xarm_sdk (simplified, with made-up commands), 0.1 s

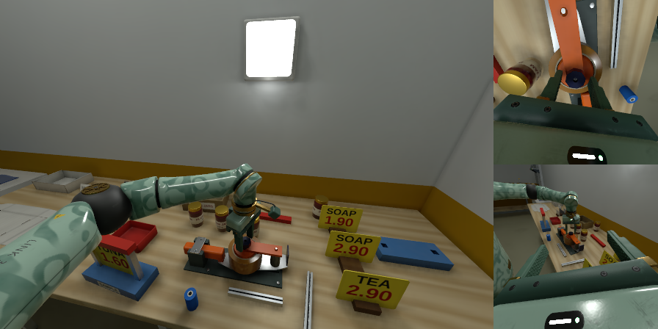R 359 -298 1152, 49 86 -14, 85 -44 28, 110. L 549 89 925, 0 -1 -100, -92 38 0, 48. Base. Camera 177 16 1357, 89 16 -42, 18 -98 0
right.set_servo_cartesian([358.8, -297.6, 1152.0, 117.4, -71.9, 123.9])
right.set_gripper_position(850)
left.set_servo_cartesian([549.2, 89.0, 924.7, -179.8, -0.3, -112.5])
left.set_gripper_position(374)
base.move(0.0, 0.0, 0.0)

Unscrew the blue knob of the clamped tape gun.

right.set_servo_cartesian([358.8, -297.4, 1151.9, 117.4, -71.9, 123.9])
left.set_servo_cartesian([549.1, 88.9, 921.7, -179.7, -0.4, -112.5])
base.move(-0.1, 0.0, 0.0)
